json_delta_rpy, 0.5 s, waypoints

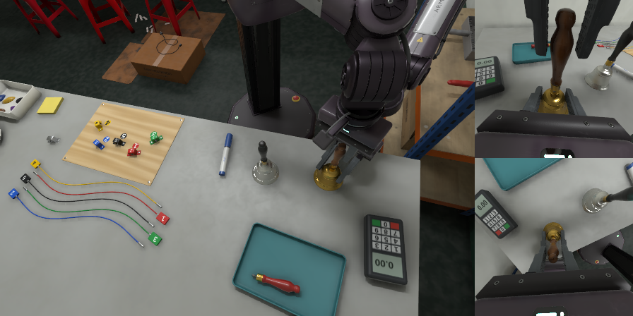R 631 -45 144, 0 0 -100, -85 -53 0, 31. L 634 -48 44, 45 -77 -45, -87 -50 0, 46. Camera 837 -256 618, -49 0 -87, 27 95 -15

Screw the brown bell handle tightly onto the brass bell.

{"right": {"position": {"x": -0.3, "y": 0.0, "z": 0.3}, "rotation": {"roll": 0.4, "pitch": 0.0, "yaw": -11.5}, "grip": 0.15}, "left": {"position": {"x": 0.3, "y": 0.6, "z": -1.9}, "rotation": {"roll": 0.2, "pitch": 0.1, "yaw": 0.1}, "grip": 0.39}}
